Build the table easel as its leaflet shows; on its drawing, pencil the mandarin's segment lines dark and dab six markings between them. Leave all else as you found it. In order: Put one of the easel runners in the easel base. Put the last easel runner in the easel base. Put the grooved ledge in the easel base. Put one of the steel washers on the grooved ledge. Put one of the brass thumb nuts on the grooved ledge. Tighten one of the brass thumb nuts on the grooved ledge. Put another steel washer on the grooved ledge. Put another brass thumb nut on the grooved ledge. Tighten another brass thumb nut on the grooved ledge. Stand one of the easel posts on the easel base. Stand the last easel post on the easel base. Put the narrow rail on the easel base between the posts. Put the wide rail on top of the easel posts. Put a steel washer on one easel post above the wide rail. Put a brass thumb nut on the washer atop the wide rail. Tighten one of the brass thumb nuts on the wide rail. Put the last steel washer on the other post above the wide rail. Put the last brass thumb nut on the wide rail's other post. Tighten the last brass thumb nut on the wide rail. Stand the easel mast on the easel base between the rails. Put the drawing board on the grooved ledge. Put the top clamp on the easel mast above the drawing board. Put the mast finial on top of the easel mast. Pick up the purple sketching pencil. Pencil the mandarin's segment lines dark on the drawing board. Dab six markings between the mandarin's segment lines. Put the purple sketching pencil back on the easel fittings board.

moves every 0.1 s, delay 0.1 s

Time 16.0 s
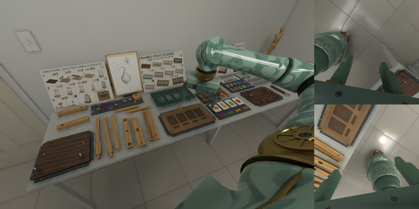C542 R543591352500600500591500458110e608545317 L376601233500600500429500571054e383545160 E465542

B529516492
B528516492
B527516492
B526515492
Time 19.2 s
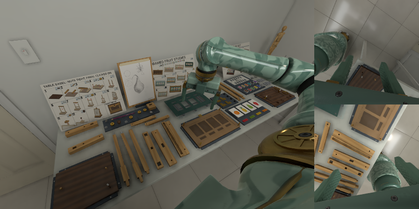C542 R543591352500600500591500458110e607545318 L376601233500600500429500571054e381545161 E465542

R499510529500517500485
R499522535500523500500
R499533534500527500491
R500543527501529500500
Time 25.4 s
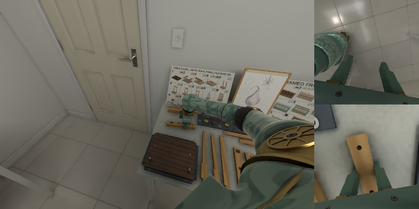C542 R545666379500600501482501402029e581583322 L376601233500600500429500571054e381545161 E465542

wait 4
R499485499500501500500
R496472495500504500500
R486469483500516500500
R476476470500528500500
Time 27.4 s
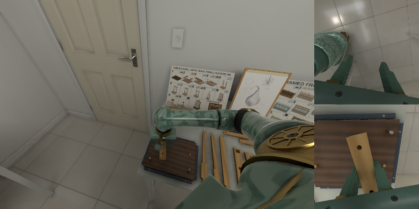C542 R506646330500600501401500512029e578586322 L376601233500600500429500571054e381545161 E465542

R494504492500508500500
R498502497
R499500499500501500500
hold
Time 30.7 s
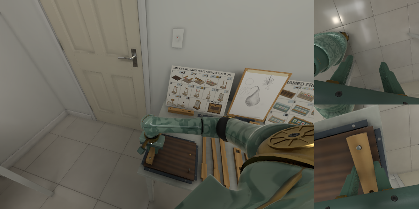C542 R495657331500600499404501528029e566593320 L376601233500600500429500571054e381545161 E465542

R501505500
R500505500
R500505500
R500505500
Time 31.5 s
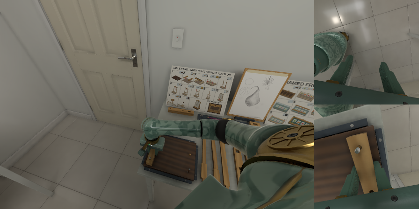C542 R494661332500600499404500528029e565595319 L376601233500600500429500571054e381545161 E465542

hold
hold
hold
hold
R500500500500500500517
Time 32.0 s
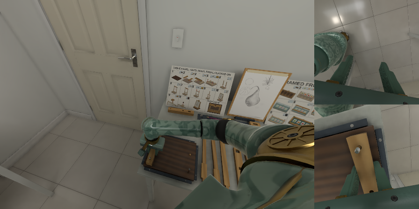C542 R495661332500600499404500528029e566595319 L376601233500600500429500571054e381545161 E465542

hold
hold
hold
R501498500
R501486500
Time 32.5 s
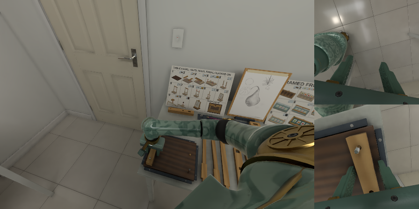C542 R494661332500600499404500528046e566595319 L376601233500600500429500571054e381545161 E465542

R502472501500501500500
R513468509500508500500
R528474518500517500500
R538485524500524499500
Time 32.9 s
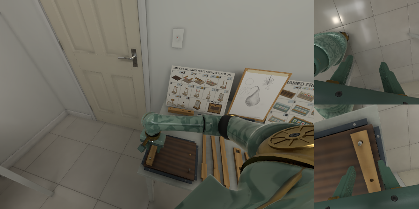C542 R497652333500600500405500533046e569590322 L376601233500600500429500571054e381545161 E465542

R543495527500526499500
R544500528500527500500
R545502528500527500500
R545502528500526500500
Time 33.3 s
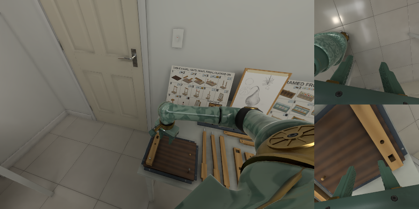C542 R514648344500600500424500565046e583582322 L376601233500600500429500571054e381545161 E465542

R544502528500526500500
R544502528500527499500
R545502528500527499500
R545502528501527500500
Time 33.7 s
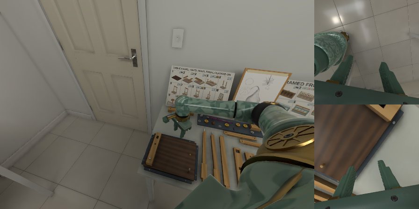C542 R533650356500600499455501589046e593575320 L376601233500600500429500571054e381545161 E465542

R545502528501526500500
R544502528501526500500
R544502528500527500500
R544502528500527499500
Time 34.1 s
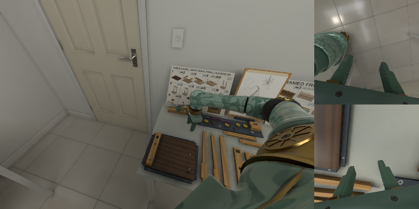C542 R552651368500600500492500600046e598570319 L376601233500600500429500571054e381545161 E465542

R544502528501526499500
R544502528501526500500
R543502527501526500500
R535502522501521499500
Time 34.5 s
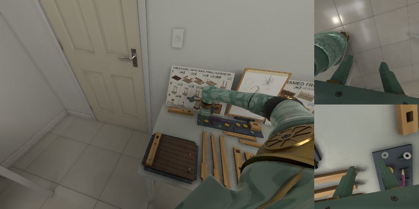C542 R571652381500600499532501595046e598569319 L376601233500600500429500571054e381545161 E465542

R524501516501515499500
R512501508500508500500
R504500503
hold
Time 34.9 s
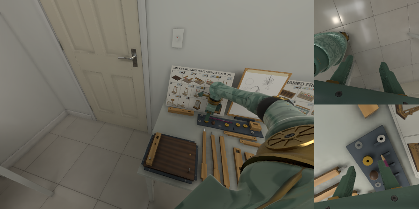C542 R582653387499600499553501585046e594571321 L376601233500600500429500571054e381545161 E465542

hold
hold
hold
B500499503
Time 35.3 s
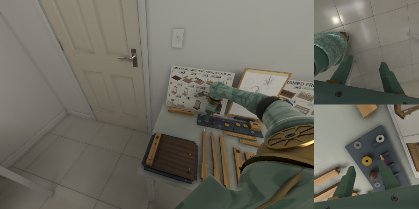C542 R582653388500600500553501585046e594571321 L376601233500600500429500571054e381545161 E465542

B499494515
B498487532
B498481548
B497476559
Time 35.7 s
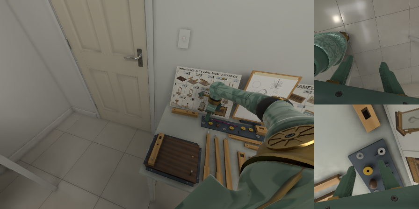C542 R582653388500600500553500585046e595571319 L376601233500600500429500571054e379545163 E465542

B497473566
B497473567
B498476561
B498480550
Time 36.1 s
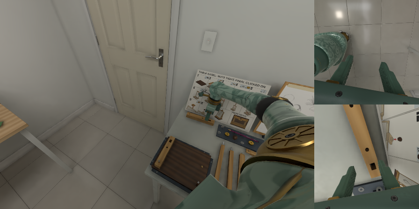C542 R582653388500600500553501585046e595571319 L376601233500600500429500571054e378545163 E465542

B498486535
B499493518
hold
hold
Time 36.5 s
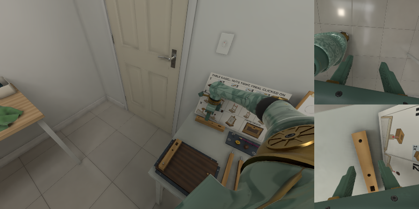C542 R581653388500600499553501585046e594571321 L376601233500600500429500571054e380545161 E465542

hold
hold
R500509499500500500496
R500518498500501500494
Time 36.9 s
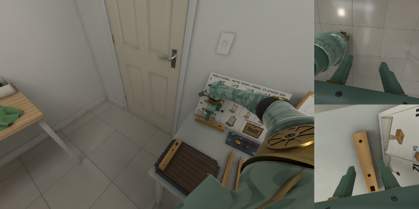C542 R582653388500600500553500585046e594571321 L376601233500600500429500571054e381545161 E465542

R500522498
R501521498
R500520499
R500518499
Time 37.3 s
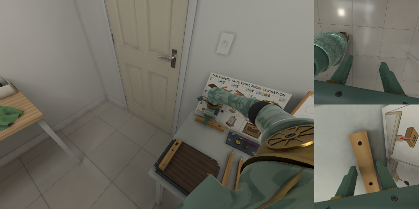C542 R582662387500600499554501584040e590576322 L376601233500600500429500571054e381545161 E465542

R500511500
R500504500
hold
hold
hold
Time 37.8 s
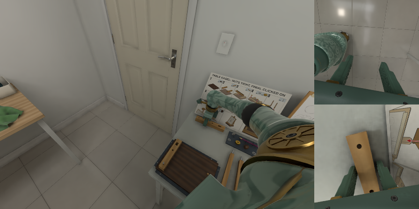C542 R581666387500600500554501584040e586579322 L376601233500600500429500571054e381545161 E465542

R501500500500500500460
hold
hold
hold
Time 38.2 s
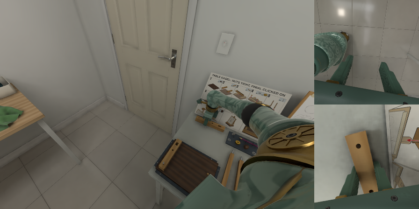C542 R582666387500600500554501584029e586579322 L376601233500600500429500571054e381545161 E465542

R500499500
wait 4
R500499500
hold
hold
R500479500
R500463500
R501470499
hold
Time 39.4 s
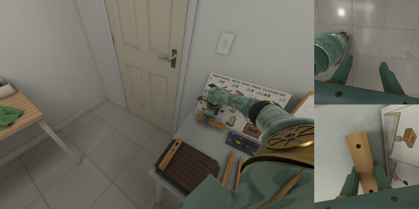C542 R582659387500600500554500584029e592575321 L376601233500600500429500571054e381545161 E465542

hold
hold
R500498500
R500494500e500496500 L500495499e501497499
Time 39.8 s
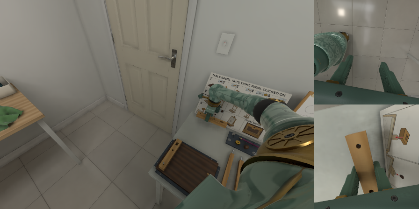C542 R582656387500600499554501584029e593573321 L376601233500600500429500571054e381545161 E465542

R500487500e499491498 L500487499e501491499
R500479500e499485497 L500480500e501486499
R500474499e500482497 L501474499e501484500
R500476499e499482497 L501476499e501484500
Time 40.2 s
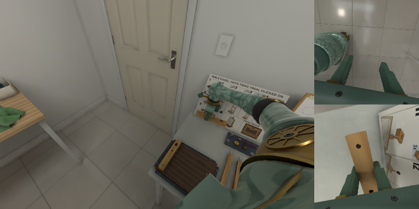C542 R581655388499600500554501584029e592574321 L375600234500600500429500571054e380546162 E465542

R500478500e498483497 L500479500e501483500
R500481500e497484498 L500482500e501484500
R500482500e497485498 L500482500e501485500
R500482500e497485498 L500483499e501485500
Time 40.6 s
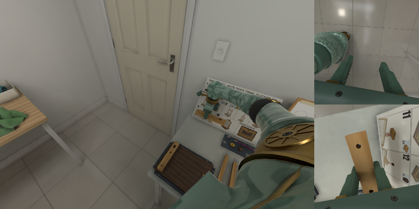C542 R579654390500600499554501584029e590575322 L374599236500600500429500571054e379547164 E465542

R501481500e497485498 L500482500e501485500
R501482499e496485498 L500482500e501485500
R500484499e494486498 L500484500e501484500
R500488499e491489499 L500489500e501485500
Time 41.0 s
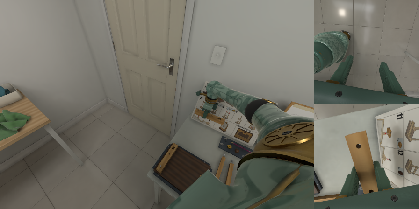C542 R578654392499600499554501584029e587576323 L373599238500600500429500571054e379549165 E465542

R500495500 Le501494499
hold
hold
hold
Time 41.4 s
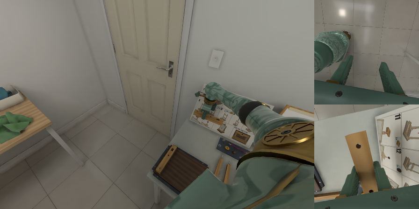C542 R578657392500600499554501584029e584579324 L372602239500600500429500571054e378550166 E465542

hold
B499499501
B496494501
B490487501
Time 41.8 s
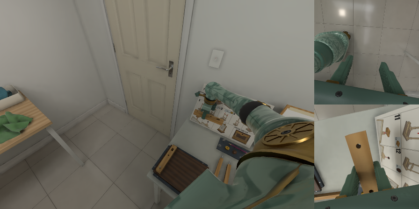C542 R578656392500600499554501584029e585578324 L372602239500600500429500571054e379550166 E465542

B484480501
B480475501
B477471501
B476469502
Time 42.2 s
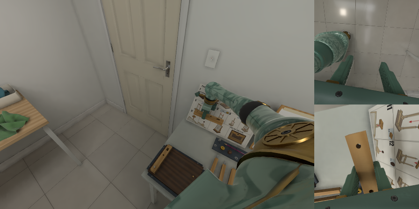C542 R578656392500600499554501584029e584578324 L372602239500600500429500571054e378550166 E465542

B476470502
B479474502
B484479501
B489486501
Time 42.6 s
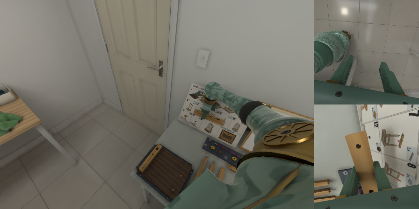C542 R578656392499600499554501584029e584578324 L372601239500600500429500571054e378550166 E465542

R498499500
hold
hold
hold
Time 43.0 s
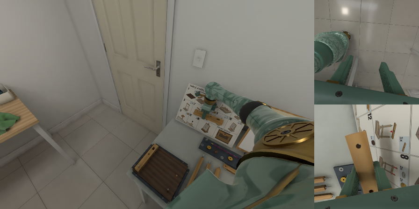C542 R578656392500600499554501584029e584578324 L372601239500600500429500571054e378550166 E465542

hold
R492501489500494500500
R481502476500488500500
R474504465500483500500
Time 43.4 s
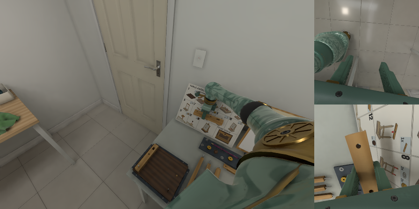C542 R576657391500600500551501586029e586579322 L372601238500600500429500571054e378550166 E465542

R471505460500481500500
R469506458499480501500
R468506458499479501500
R468506458499479500500
